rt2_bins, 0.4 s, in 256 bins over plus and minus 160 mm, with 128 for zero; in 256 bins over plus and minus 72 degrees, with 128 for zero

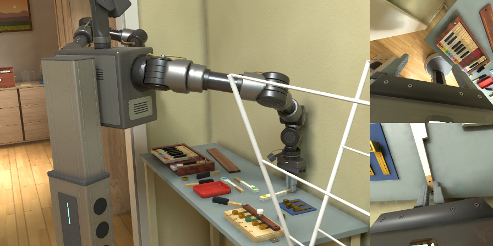R 436 -563 17, 0 0 -100, 34 94 0, 12. L 521 265 298, 0 0 -100, 0 -100 0, 110. Base. Camera -1131 -1339 677, 75 62 -22, 62 -78 -5

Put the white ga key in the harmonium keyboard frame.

0 129 134 156 128 128 138 255 128 128 128 128 128 128 0 128 128 128
